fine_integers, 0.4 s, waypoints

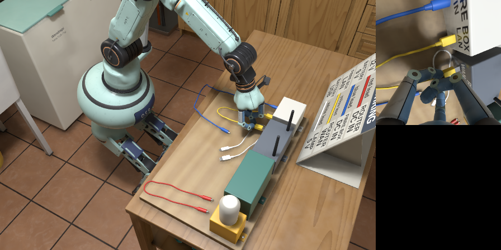R 531 -46 911, 28 -1 -96, 66 -72 20, 10, tips 0 2 137, -18 -10 95, -10 13 137. Base. Camera 767 -814 1825, -35 55 -76, 86 51 -3
53140,-4598,91113,27885,11123,3966,997,0,243,13705,-1777,-994,9540,-993,1277,13710,0,0,0

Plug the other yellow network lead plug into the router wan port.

53231,-4755,90882,27880,11119,3981,947,0,1310,12760,-1755,-1008,9594,-450,178,13235,6,0,0
